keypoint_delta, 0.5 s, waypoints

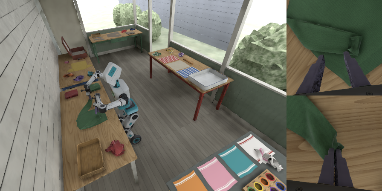R -909 1404 1666, -9 99 9, -19 -10 98, 3. L -712 1381 1337, -20 94 -28, 18 32 93, 44. Base. Camera 1506, -3 64 77, 100 5 0

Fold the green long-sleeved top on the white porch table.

R557470430486498513478496500 L482470421486497519518512513 B500500500
